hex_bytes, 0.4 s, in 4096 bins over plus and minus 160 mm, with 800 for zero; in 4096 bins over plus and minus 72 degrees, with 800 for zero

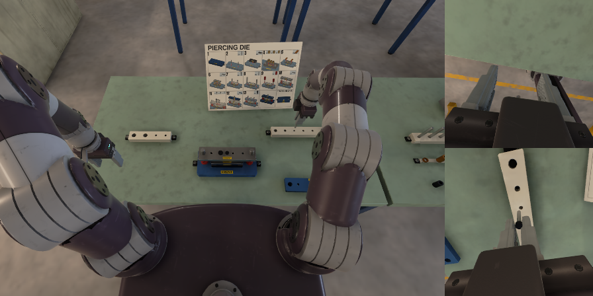R 323 756 552, 0 100 1, 1 -1 100, 12. L -384 675 317, 0 100 -1, 100 0 1, 63. Base. Head -1 61. Camera 1730, 0 88 48, 100 0 0

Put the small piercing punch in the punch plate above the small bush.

BE15E956D800800800FFF7FD7FA801800800800549800800800800800
